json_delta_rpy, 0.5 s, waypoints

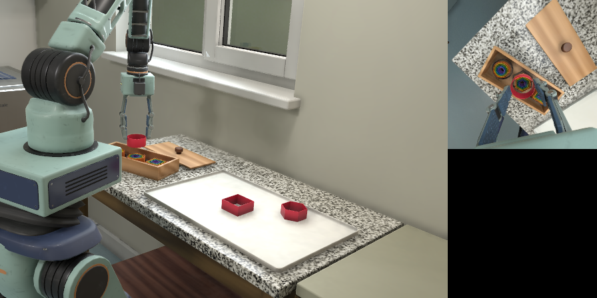R 508 169 111, -1 0 -100, 72 -69 -1, 60. Base. Camera -702 -750 557, 85 43 -31, 47 -88 6

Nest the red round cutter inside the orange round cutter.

{"arm": {"position": {"x": -9.6, "y": 71.9, "z": -15.5}, "rotation": {"roll": 0.4, "pitch": -0.1, "yaw": 0.7}, "grip": 0.39}, "base": {"forward": -0.1, "left": 0.0, "turn_left": 0.0}}
